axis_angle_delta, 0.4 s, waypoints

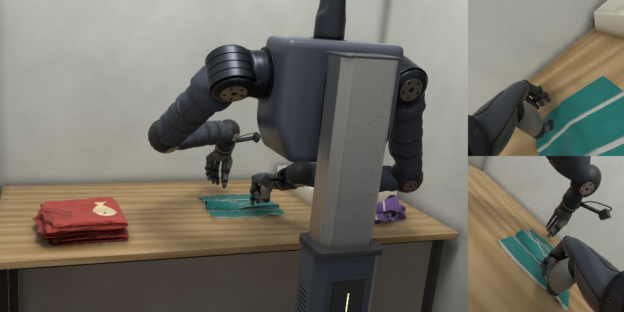R 407 6 49, 37 13 -92, 88 26 40, 0, tips 21 44 80, 18 47 124, 6 44 74, -10 40 66, -22 39 59. L 604 45 53, -5 -3 -100, -100 5 5, 36, tips 13 -21 123, 23 -72 127, 3 -72 126, -13 -70 121, -28 -70 110. Base. Camera -1134 630 610, 91 -32 -24, -32 -95 7

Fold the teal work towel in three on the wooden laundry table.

right position: 0.5 -2.0 2.1; rotation: -0.21 0.90 -0.38 10.2; thumb: 0.0 0.0 0.0; index: 0.0 0.0 0.0; middle: 0.0 -0.1 0.0; ring: 0.0 0.0 0.1; little: 0.1 -0.1 0.1
left position: -2.2 5.3 -0.1; rotation: -0.16 -0.56 0.81 6.9; gripper: 3.8; thumb: 0.2 0.0 0.1; index: -0.1 -0.1 -0.1; middle: 0.0 -0.1 0.0; ring: 0.0 -0.3 0.0; little: 0.1 -0.5 -0.1
base: 0.0 0.0 0.0
